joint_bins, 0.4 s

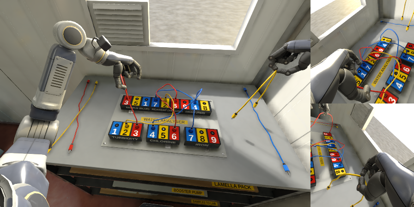R joints 54 85 -39 56 97 -99 -39, 553 -363 1112, 3 24 -97, 69 70 20, 0, tips 18 38 107, 20 53 108, 7 45 63, -11 43 56, -22 42 51. L joints 35 68 -39 89 76 -97 11, 517 133 1052, -19 -28 -94, -84 55 0, 38, tips 15 -10 114, 15 -84 115, 6 -43 74, -10 -40 66, -22 -39 59. Torso joints 526. Base. Camera 113 7 1387, 68 6 -73, 9 -100 0

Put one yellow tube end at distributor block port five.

137 149 141 144 132 137 199 0 128 128 128 128 128 128 128 128 128 128 128 128 128 128 128 86 138 114 130 109 145 171 102 128 128 128 128 128 128 128 128 128 128 128 128 128 128 128 125 128 128 128
